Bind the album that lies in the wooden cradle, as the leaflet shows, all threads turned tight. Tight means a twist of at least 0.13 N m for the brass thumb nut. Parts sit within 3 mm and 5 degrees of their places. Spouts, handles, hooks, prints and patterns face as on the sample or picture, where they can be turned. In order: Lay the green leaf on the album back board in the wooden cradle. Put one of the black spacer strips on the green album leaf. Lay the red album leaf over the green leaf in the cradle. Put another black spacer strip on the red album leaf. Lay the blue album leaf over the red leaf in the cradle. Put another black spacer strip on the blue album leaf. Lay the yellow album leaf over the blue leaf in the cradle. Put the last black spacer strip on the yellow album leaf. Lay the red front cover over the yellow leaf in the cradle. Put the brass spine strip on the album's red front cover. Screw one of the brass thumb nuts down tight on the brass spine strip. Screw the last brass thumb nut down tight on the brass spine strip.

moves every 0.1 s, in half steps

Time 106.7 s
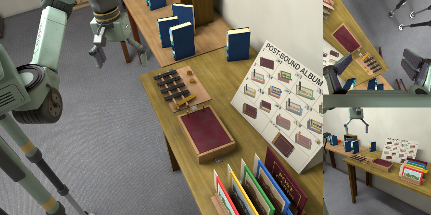C545 R454625420501600498403502526120e400599485

hold
R500494500
R500480500e500482500
R500464500e500464500
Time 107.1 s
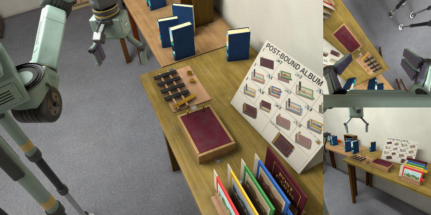C545 R454622420501600498403502526120e400598485

R500456500e500456500
R500460500e500458500
R500476500e500470502
R500490500
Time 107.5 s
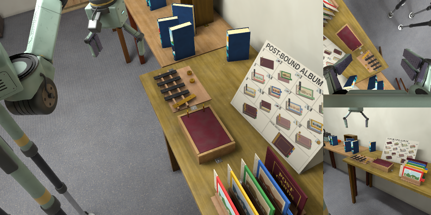C545 R454615420501600498403502526120e400589485

hold
hold
hold
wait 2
R506506501496498500500
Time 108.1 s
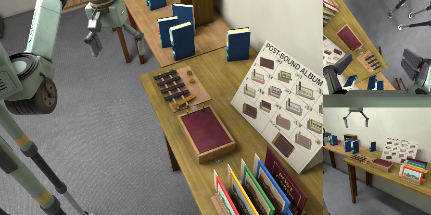C545 R454615420501600498403502526120e400589486

R520516500486494500500
R536528502476490499500
R550540504466486498500
R562550504458482499500e498574532
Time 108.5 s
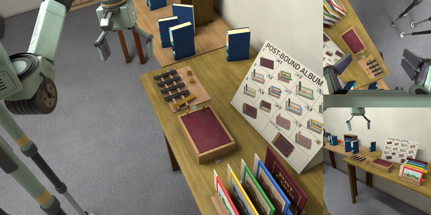C545 R461620421502598482402506519120e401598490

R572560505452476498500e494584532
R580568504450472498500e494598532
R584576504448472498500e497610528
R584578502448470498500e493614521
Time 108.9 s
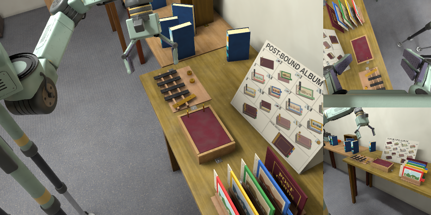C545 R477634421509586450400509498120e400617496

R580580502450470500500e494614513
R571576499456472501500
R559568497464476500500
R545560495472478501500e490572497
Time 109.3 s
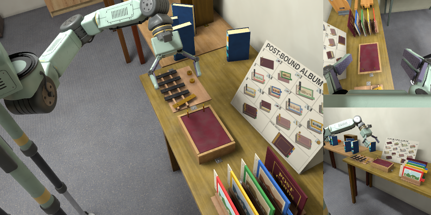C545 R492650421521566427403504476120e400639497

R535546496478482501500e490550497
R521528497488490501500
R508512499496496500500
hold
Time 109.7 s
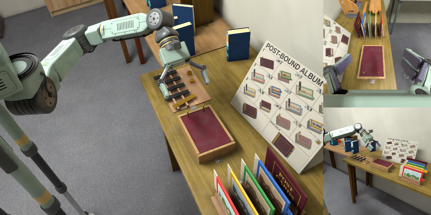C545 R497657420526558423405500468120e399647497

hold
hold
hold
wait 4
R505502493498500500460
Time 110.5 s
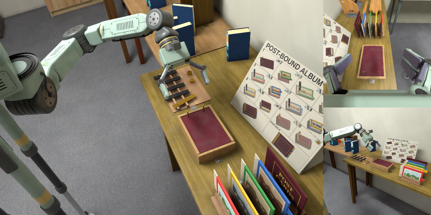C545 R497657421527558423405500468120e399647497

R510504481498500500460
R520510466500500500460
R528514453500500500460
R538518436500500500460
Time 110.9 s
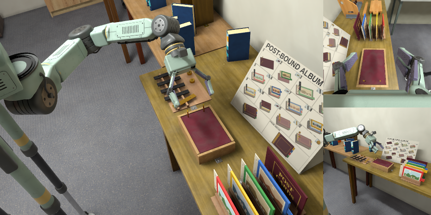C545 R501659414526557422405500468100e404647496

R546522425500500500460
R551524414500500500460
R551524414500500498460
R549524415500500498460
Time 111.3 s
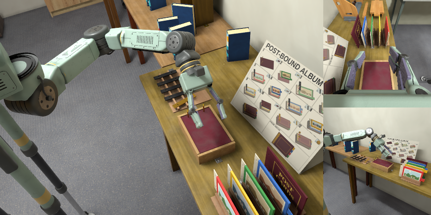C545 R511664397526557422405500468063e420646491

R546522421500500498460
R538520434500500500466
R533516448
R522510468
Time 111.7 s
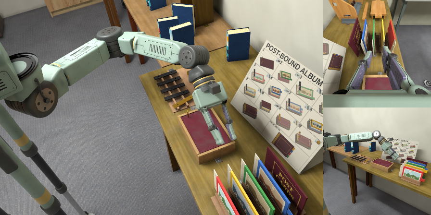C545 R520669381525557422405500469023e433646484

R513506479
hold
hold
hold
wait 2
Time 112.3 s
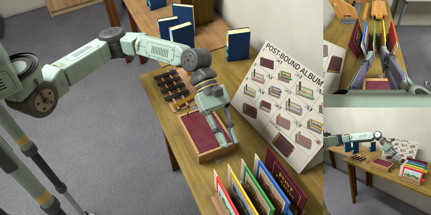C545 R521669380526557422405500469020e435646483

R504508497500500500496
R509518495
R516534488500500498500
R520548482
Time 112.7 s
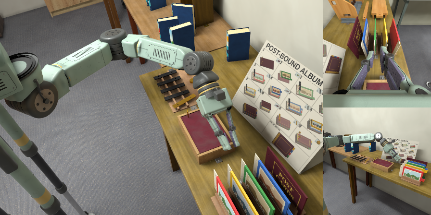C545 R523673378526557422405501469016e436648481

R521554476
R520548472
R514540471
R511530473
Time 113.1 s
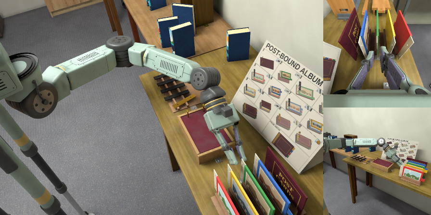C545 R527683372526557422405501469016e441653477

R508518481
R504512484
hold
R502502498
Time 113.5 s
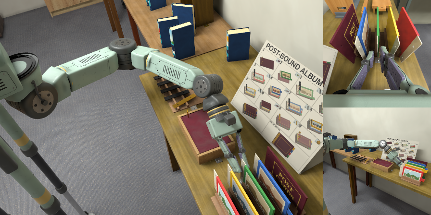C545 R528686369526557422405501469016e443654475

hold
hold
hold
R498500500500500500484
hold
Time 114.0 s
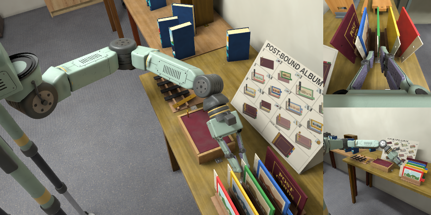C545 R528686369526557422405501469016e443654475

R500500500
hold
hold
hold
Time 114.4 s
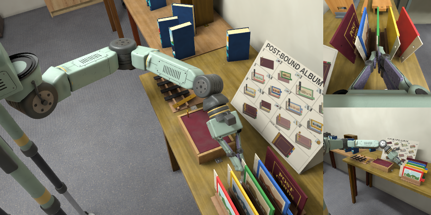C545 R528686369526557422405501469002e443654475

hold
hold
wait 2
R500490500
R500478502
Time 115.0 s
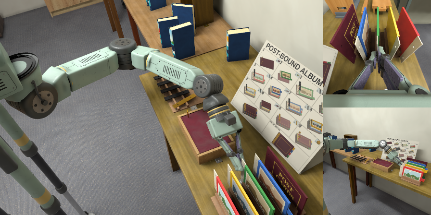C545 R528686369526557422405501469002e443653475

R497460506
R495446509
R491430521
R488420533
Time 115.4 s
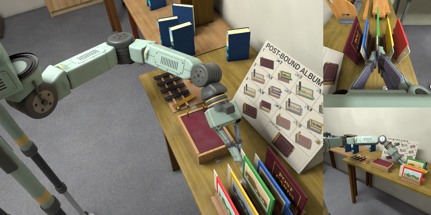C545 R528677371526557422405501468002e442648477

R484422544498500504500
R481434552497500508500
R479452558494500515500
R479468556493502521500
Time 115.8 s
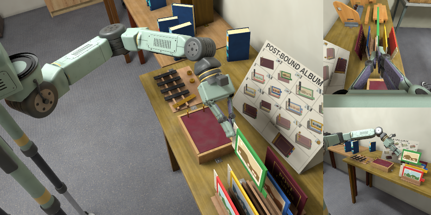C545 R523660383524557421405495468002e436642482

R479484552491502527500
R482494550490500531500
R482500546488500535500
R480502544487500537500
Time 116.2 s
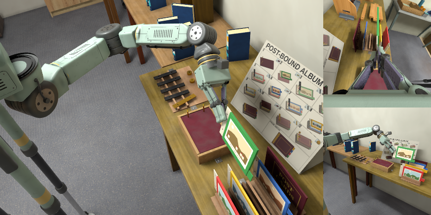C545 R519658393511555417409472470002e433643484

R480506544487500537500
R481508542489500537500
R481510542489502537500
R481512540487502537500
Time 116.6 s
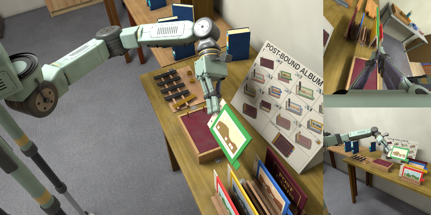C545 R515659403497548412420446473002e432646484

R483514540488500535500
R481514540488500535500
R481514540489500537500
R481516540489500537500
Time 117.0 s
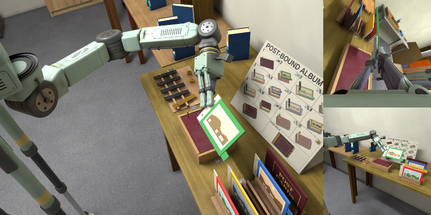C545 R511662411485537408438425479002e431649484

R483518538488502535500
R483520538488502535500e500516496
R483522538487500537500e500512498
R483522536489500537500e496514498
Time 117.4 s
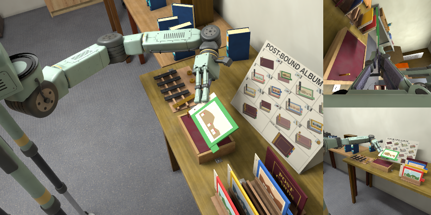C545 R507666420477524406460409487002e431653484

R484524534490500535500
R486530533488500535500
R486532531488500533500
R487534527490500531500
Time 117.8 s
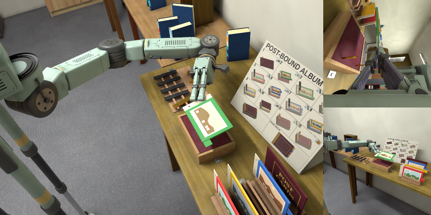C545 R504672427473509404484401496002e431658482

R491530521493500523500
R494528513494502517500
R497520508497502512500
R498514504
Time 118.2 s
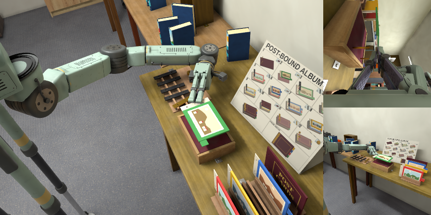C545 R502678430471500404499400500002e431662481

hold
R500502500
hold
R500500500
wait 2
R500504500
